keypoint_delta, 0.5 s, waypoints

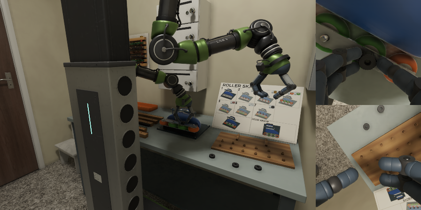R 397 147 599, 0 100 0, -52 0 85, 24, tips 0 -21 129, 12 20 131, -12 20 131. L 135 341 911, 0 100 1, 98 0 -20, 20, tips 0 19 144, 12 -17 146, -12 -19 147. Base. Camera 426, -1 26 97, 100 3 0

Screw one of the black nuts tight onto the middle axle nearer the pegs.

R500500500498500504502500496t500499500i500500501m500501500 L498501500481500499521500501t500493499i500507498m500508498 B500500500
